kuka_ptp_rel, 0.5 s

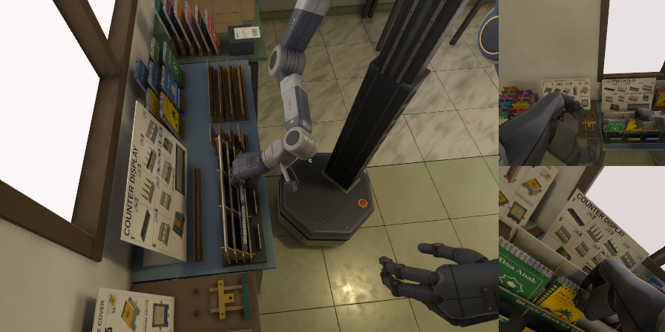R joints -2 26 -49 72 -29 -88 88, 527 -79 953, 16 -13 -98, 75 -63 20, 0, tips 15 38 123, 16 57 124, 7 45 63, -10 43 56, -22 42 51. L joints 59 68 -43 73 94 -91 -4, 531 308 1286, -13 -55 -83, -93 34 -9, 57, tips 15 -11 124, 24 -82 125, 6 -83 125, -10 -40 66, -22 -39 60. Torso joints 770. Base. Camera 768 221 1750, -33 -36 -87, -72 69 -1

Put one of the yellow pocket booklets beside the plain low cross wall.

R: PTP_REL {A1 -0.45, A2 -0.16, A3 -0.02, A4 -0.99, A5 -0.14, A6 0.58, A7 0.89}
R: SET_thumb({thumb_x -0.8, thumb_y -8.6, thumb_z 4.8})
R: SET_index({index_x -1.1, index_y 7.3, index_z 4.2})
L: PTP_REL {A1 -0.02, A2 0.01, A3 -0.01, A4 -0.05, A5 0.00, A6 0.01, A7 -0.02}
L: GRIP(56.6)
